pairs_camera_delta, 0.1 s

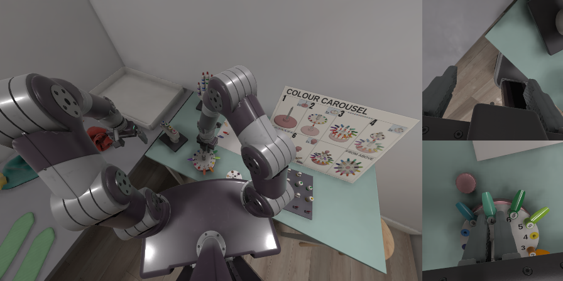R -19 48 771, 0 51 86, 89 40 -23, 11. L -358 6 652, 0 50 87, 99 -12 7, 94. Base. Camera 750, 0 -50 -86

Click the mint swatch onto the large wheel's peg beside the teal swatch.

R: position x=+0 y=+4 z=+7 rotation rx=-0.1 ry=+0.8 rz=+1.3 grip=-11 | L: position x=+0 y=+0 z=+0 | base forward=+0 left=+0 turn_left=+0.0
